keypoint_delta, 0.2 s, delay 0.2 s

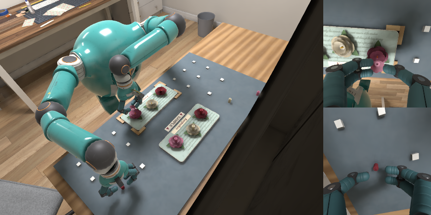R -184 671 224, 0 100 1, 79 -1 62, 30, tips 0 -24 129, 12 23 131, -12 23 130. L -174 647 543, 0 100 1, -64 1 -77, 18, tips 0 20 129, 12 -15 130, -12 -15 130. Base. Camera 715, -6 77 64, 100 7 0

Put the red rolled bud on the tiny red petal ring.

R502522499508500506491500493t500506500i500493500m500494500 L507504500499498498493500491t500499500i500500499m500501500 B500500500
